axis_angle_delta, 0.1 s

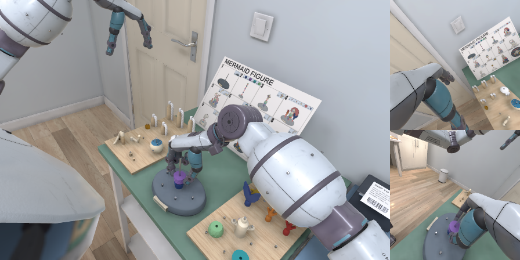R 561 190 78, -19 -3 -98, -21 98 1, 16, tips 21 34 153, 23 83 154, 9 56 78. L 637 562 330, 0 0 -100, -100 0 0, 119, tips 21 14 152, 30 -130 154, 6 -130 154. Camera 239 -167 609, 57 56 -60, 74 -67 8

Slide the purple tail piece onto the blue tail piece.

right position: 0.0 0.0 -0.5; rotation: 0.67 -0.74 -0.02 0.1; gripper: 0.1; thumb: 0.1 0.8 -0.1; index: 0.1 -0.9 -0.2; middle: 0.0 0.0 0.0
left position: 0.0 0.0 0.0
